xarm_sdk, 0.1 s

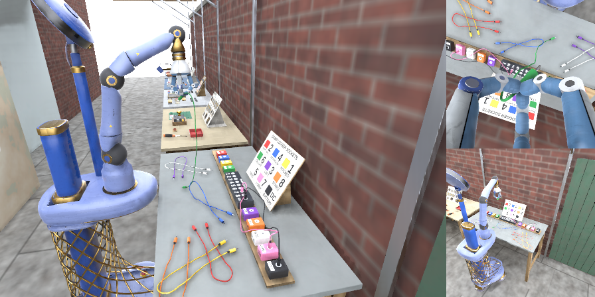R 391 -5 1388, 2 -14 -99, 21 97 -13, 0, tips 0 -7 133, 6 4 129, -7 7 134. Base. Camera 344 -1199 1618, 17 91 -38, 98 -19 -2
arm.set_servo_cartesian([391.4, -5.1, 1388.5, -172.4, 2.7, 168.2])
arm.set_gripper_position(2)
arm.move_thumb(0.0, -7.3, 133.0)
arm.move_index(5.6, 4.1, 129.5)
arm.move_middle(-7.0, 7.4, 133.5)
base.move(0.0, 0.0, 0.0)

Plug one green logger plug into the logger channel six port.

arm.set_servo_cartesian([390.4, -10.8, 1443.9, -167.8, 12.2, 176.7])
arm.set_gripper_position(5)
arm.move_thumb(0.0, 5.8, 122.6)
arm.move_index(-5.8, -3.3, 119.5)
arm.move_middle(9.9, -5.8, 116.3)
base.move(-0.1, -0.1, 0.0)
